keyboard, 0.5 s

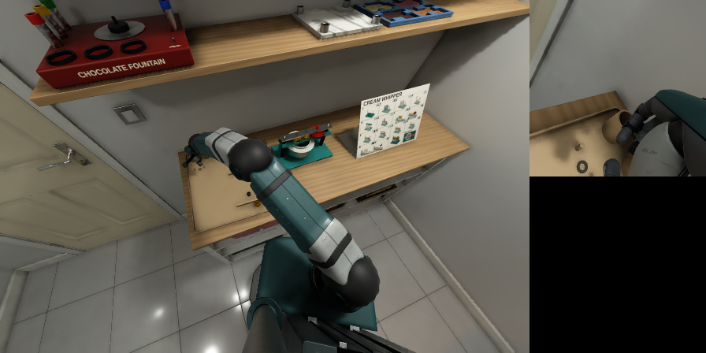R -339 709 528, 0 100 0, -71 0 71, 11, tips 17 28 107, 18 66 108, 6 43 74. Base. Head 10 58. Camera 781, 0 85 53, 100 0 0

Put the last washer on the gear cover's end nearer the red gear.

> a3 f26
